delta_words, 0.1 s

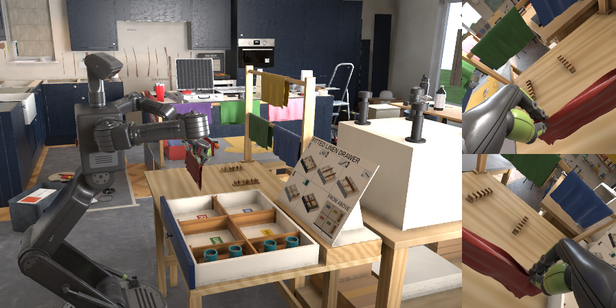R -129 550 1748, 2 100 1, 95 -2 31, 0, tips 15 37 125, 24 47 125, 6 49 125, -10 42 56, -22 42 51. L -202 551 1963, 1 100 0, -95 1 -32, 0, tips 13 -35 125, 23 -47 124, 6 -48 125, -10 -43 56, -22 -42 51. Base. Camera 717, 0 28 96, 100 0 0

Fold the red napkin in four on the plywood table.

R right 0t505537481i494486493m499485490r500500500l500500500 L right 0t506465483i494516492m498515491r500500500l500500500 B500500500
